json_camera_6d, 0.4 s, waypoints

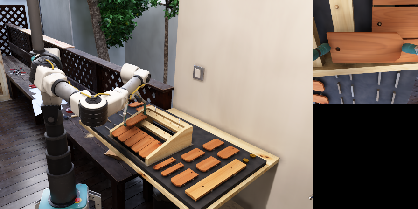R -144 61 1441, -4 74 67, -98 9 -17, 147, tips 0 -77 200, 67 39 199, -75 43 199. Base. Camera 764, 3 -92 -39
{"arm": {"position": [-0.144, 0.061, 1.441], "rotation": [0.189, 0.666, -0.722, -0.981, 0.095, -0.170], "gripper": 0.147, "thumb": [0.000, -0.077, 0.200], "index": [0.067, 0.039, 0.199], "middle": [-0.075, 0.043, 0.199]}, "base": [0.000, 0.000, 0.000]}

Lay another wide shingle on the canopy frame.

{"arm": {"position": [-0.141, 0.069, 1.442], "rotation": [0.190, 0.664, -0.723, -0.981, 0.098, -0.169], "gripper": 0.132, "thumb": [0.000, -0.070, 0.201], "index": [0.059, 0.029, 0.201], "middle": [-0.075, 0.044, 0.200]}, "base": [0.000, 0.000, -0.001]}
